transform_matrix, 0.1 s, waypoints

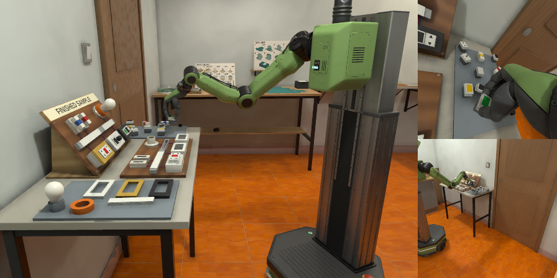R 584 -452 899, 0 -1 -100, 57 -82 1, 26, tips 15 27 124, 23 68 126, 6 68 125, -10 41 59. Base. Camera 961 912 1200, -37 -89 -28, -92 38 -1
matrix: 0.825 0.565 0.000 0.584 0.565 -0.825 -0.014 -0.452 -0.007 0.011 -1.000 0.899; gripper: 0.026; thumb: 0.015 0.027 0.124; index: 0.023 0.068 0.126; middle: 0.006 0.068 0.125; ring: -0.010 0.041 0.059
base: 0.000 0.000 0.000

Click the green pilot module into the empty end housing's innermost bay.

matrix: 0.657 0.754 0.005 0.594 0.754 -0.657 -0.025 -0.377 -0.016 0.021 -1.000 0.915; gripper: 0.011; thumb: 0.017 0.048 0.118; index: 0.022 0.055 0.122; middle: 0.006 0.056 0.121; ring: -0.010 0.041 0.058
